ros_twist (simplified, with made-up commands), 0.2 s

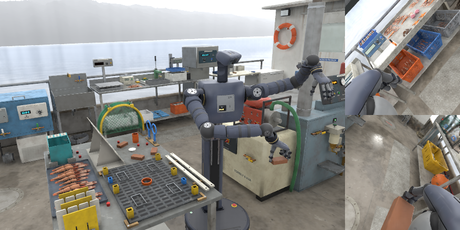R 490 175 144, 0 0 -100, 0 100 0, 84, tips 15 -3 125, 24 96 125, 6 97 126, -10 43 56, -22 42 51. L 421 446 477, 0 0 -100, -100 0 0, 96, tips 15 12 123, 21 -106 124, 4 -106 125, -13 -107 122, -28 -104 102. Base. Camera 1657 -666 829, -94 18 -29, 20 98 -3

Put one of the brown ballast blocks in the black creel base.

right_twist: {linear: {x: 0.000, y: 0.000, z: 0.000}, angular: {x: 0.00, y: 0.00, z: 0.00}}
right_gripper: {position: 0.069}
right_thumb: {thumb_x: 0.000, thumb_y: 0.000, thumb_z: 0.000}
right_index: {index_x: 0.000, index_y: 0.000, index_z: 0.000}
right_middle: {middle_x: 0.000, middle_y: 0.000, middle_z: 0.000}
right_ring: {ring_x: 0.000, ring_y: 0.000, ring_z: 0.000}
right_little: {little_x: 0.000, little_y: 0.000, little_z: 0.000}
left_twist: {linear: {x: 0.000, y: 0.000, z: 0.000}, angular: {x: 0.00, y: 0.00, z: 0.00}}
left_gripper: {position: 0.096}
left_thumb: {thumb_x: 0.000, thumb_y: 0.000, thumb_z: 0.000}
left_index: {index_x: 0.000, index_y: 0.000, index_z: 0.000}
left_middle: {middle_x: 0.000, middle_y: 0.000, middle_z: 0.000}
left_ring: {ring_x: 0.000, ring_y: 0.000, ring_z: 0.000}
left_little: {little_x: 0.000, little_y: 0.000, little_z: 0.000}
cmd_vel: {linear: {x: 0.242, y: -0.003}, angular: {z: -0.15}}
